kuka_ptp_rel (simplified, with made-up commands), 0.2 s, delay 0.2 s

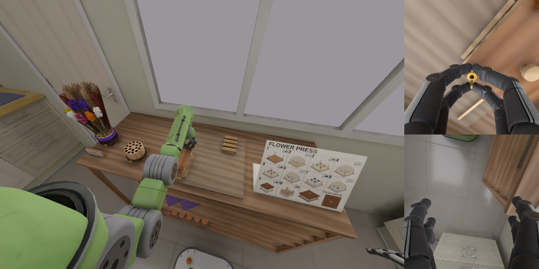R joints 67 -26 95 47 115 154 36, 236 -553 153, 0 0 -100, 98 22 0, 126, tips 18 -74 147, 18 74 147, -18 74 147, -18 -74 147. L joints 5 22 60 18 44 -125 -11, 622 242 111, 0 0 -100, -64 77 0, 0, tips 18 7 145, 18 -6 145, -18 -6 146, -18 7 145. Torso joints 761. Base. Camera 112 19 752, 69 18 -70, 25 -97 0

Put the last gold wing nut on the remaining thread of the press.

L: PTP_REL {A1 0.03, A2 0.11, A3 -0.34, A4 0.05, A5 -0.18, A6 0.29, A7 -0.21}
